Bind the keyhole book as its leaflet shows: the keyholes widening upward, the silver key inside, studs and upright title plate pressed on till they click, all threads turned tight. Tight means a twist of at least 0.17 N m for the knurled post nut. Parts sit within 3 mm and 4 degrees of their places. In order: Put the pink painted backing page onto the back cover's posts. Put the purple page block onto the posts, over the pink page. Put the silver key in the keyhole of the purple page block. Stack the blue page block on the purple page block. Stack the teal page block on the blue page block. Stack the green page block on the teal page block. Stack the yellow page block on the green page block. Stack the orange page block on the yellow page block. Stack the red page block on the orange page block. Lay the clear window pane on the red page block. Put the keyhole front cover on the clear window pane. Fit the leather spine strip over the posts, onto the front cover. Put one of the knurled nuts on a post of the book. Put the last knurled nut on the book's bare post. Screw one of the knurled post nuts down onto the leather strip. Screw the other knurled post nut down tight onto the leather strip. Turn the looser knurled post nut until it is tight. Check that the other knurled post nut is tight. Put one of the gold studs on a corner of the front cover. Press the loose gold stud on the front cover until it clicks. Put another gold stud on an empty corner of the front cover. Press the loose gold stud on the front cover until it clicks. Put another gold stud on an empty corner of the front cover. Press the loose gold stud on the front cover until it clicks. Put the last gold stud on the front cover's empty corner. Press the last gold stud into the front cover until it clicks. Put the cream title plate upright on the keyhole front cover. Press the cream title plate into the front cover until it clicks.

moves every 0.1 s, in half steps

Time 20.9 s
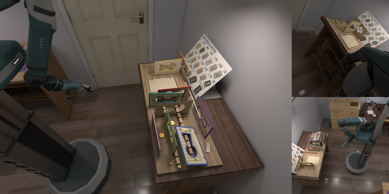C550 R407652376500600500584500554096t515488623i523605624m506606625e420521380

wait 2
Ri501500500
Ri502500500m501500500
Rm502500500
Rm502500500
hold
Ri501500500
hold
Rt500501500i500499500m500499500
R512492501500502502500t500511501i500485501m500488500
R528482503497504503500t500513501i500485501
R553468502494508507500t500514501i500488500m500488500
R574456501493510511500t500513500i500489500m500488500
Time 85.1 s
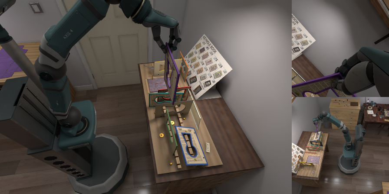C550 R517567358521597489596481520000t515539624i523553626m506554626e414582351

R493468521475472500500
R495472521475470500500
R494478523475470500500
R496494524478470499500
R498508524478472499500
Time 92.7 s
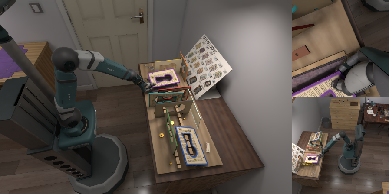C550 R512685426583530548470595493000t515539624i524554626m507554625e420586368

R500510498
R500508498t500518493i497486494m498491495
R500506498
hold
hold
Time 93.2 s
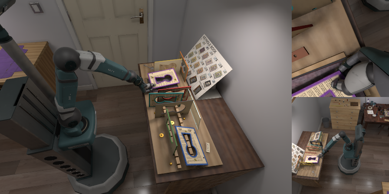C550 R512687426583529548470595493000t516539624i524555626m506553625e421586368

hold
R500490500
R502480500
R504484501
R506494501
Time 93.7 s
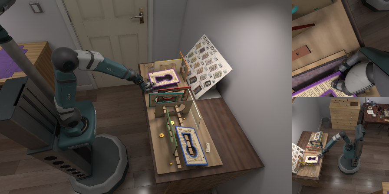C550 R512684426583530548470595493000t515539624i524554626m506554625e420586367

R504502501
R502506500
R500508498
R501508496
R502506499
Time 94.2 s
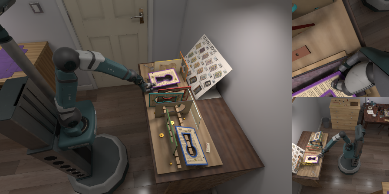C550 R513686426583530548470595493000t515539624i524554626m506554625e421586368

hold
hold
R501500502
R500500502
hold
R499500498
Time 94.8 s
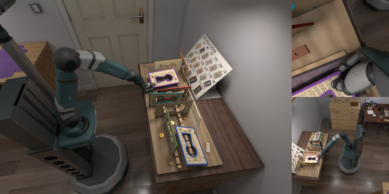C550 R512686427583530548470595493000t516539624i524554626m506553625e421586368

hold
R499500496
R501502494
R503506497
R502510500
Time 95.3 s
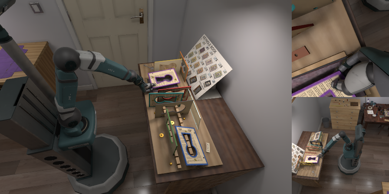C550 R512686426583530548470595493000t516539624i524554626m506553625e421586368

hold
hold
R502502499i496485493
hold
R502500499
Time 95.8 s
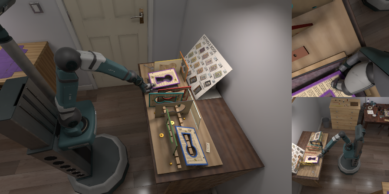C550 R512687427583530548470595493000t516539624i524555626m506553625e421586369

R502494499
R502488499
R500486498
R500486500
Rt499517493i497485494
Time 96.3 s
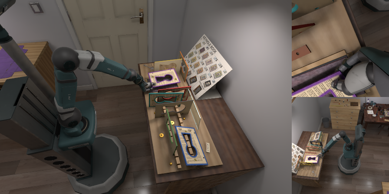C550 R512684427583530548470595493000t515539624i524554625m506554625e420586368

hold
R500502500
R500506500
R500508498
R501510496
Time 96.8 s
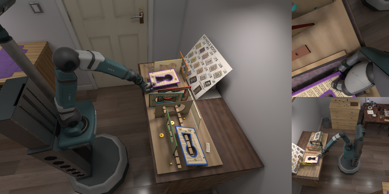C550 R512685427583530548470595493000t515539624i524554626m506553625e420586368

hold
R502502499
R501500502
hold
R500500502
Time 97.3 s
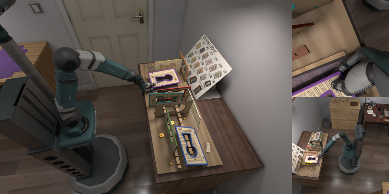C550 R512686427583530548470595493000t515539624i524554626m506553625e421586368

hold
R499500498
R499502496
hold
R501502494
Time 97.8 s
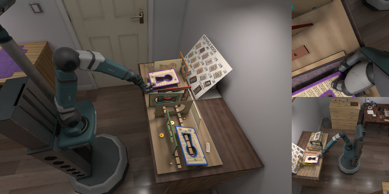C550 R512686427583530548470595493000t515538624i524554626m506553625e421586368

R503506497i496485493m500492496
R502510500
R502508500
R502504499
Ri494484493m499494497
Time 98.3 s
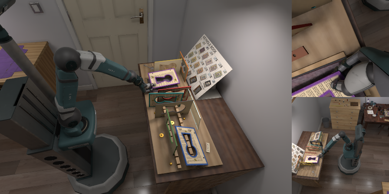C550 R512687427583529548470595493000t516538624i526553626m507552625e421586369

hold
hold
R502494499i497485493
R502488499
R502484499
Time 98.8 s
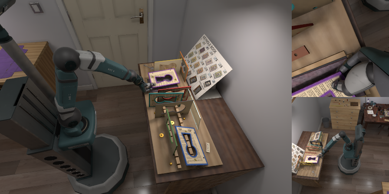C550 R512686427583530548470595493000t514538624i521554625m506553625e421586368

R502486499t501518494i500486495m500493496
R500490500
R498496500500500500500
R498502500i496485493
R500508500
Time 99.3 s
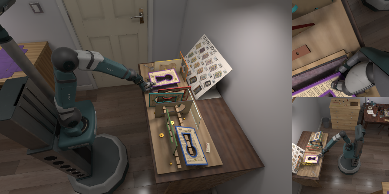C550 R512684427583529548470595493000t514538624i522553626m507553625e420585367

R500510498
R501508496t501519493i499487494
R503504497
R504502499
R503502503
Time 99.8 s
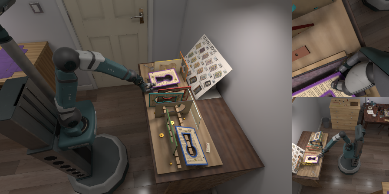C550 R512686427583529548470595493000t515538624i523554626m507553625e421586368

R501500504i497485493
R500500502
R496500499
R497502497
R497502495
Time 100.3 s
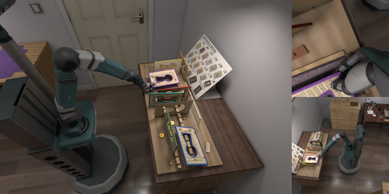C550 R512686427583529548470595493000t515538624i524553626m507553625e420586368

R501500494
R503500495
R503508497
R502514499
hold
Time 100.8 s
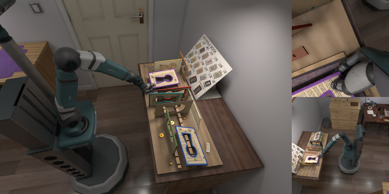C550 R512687427583529548470595493000t515538624i524554626m507553625e421586368

R502504499
hold
R502502499
R502500499
R502494499
R502488499
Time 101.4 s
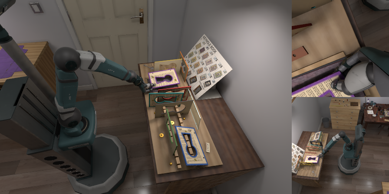C550 R512687427583529548470595493000t516538624i524554626m507553625e421586369

R502484499
R502484499
R500490498
Rt501519493
R499502498
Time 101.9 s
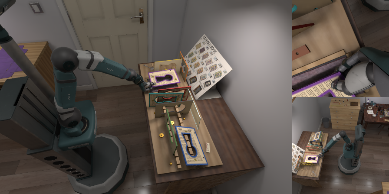C550 R512684427583529548470595493000t515538624i524553625m507553625e420585367

R500506498
R501508496
R501508496
R503506497
R504504499
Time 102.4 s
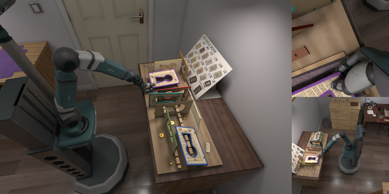C550 R512686426583529548470595493000t515538624i524553625m507553625e420586368

R503502503
R501500504
R499500504
R496500499
R497500497
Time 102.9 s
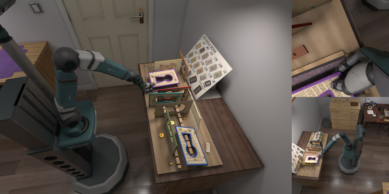C550 R511686427583529548470595493000t516538624i524553625m507553625e420586368

R497500495
R499500494
R502502492
R503506495
R502508499
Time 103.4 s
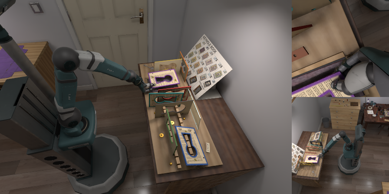C550 R511686426583529548470595493000t516538624i524553625m507553625e420586368

R502510500
R502510500
hold
hold
hold
R502484499
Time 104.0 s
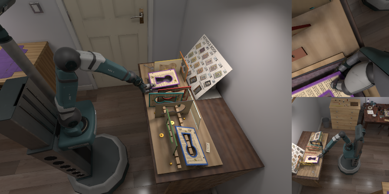C550 R511688427583529548470595493000t516538625i525554626m507553625e421586369

R502468499
R502456499
R504454499t502519493i495484493
R502450500501500496500
R500444500504500493500t504519493i498487494
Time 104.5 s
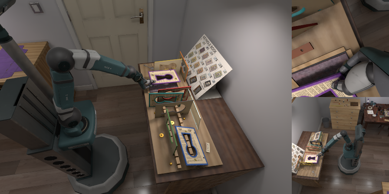C550 R512677427583529548471595493000t513538624i519552625m507554625e416584365

R500430500509500488500i502489496
R500422498512500484500
R500432498510500486500t504521492i498489495
R500450500507500489500
R500472502504500493500
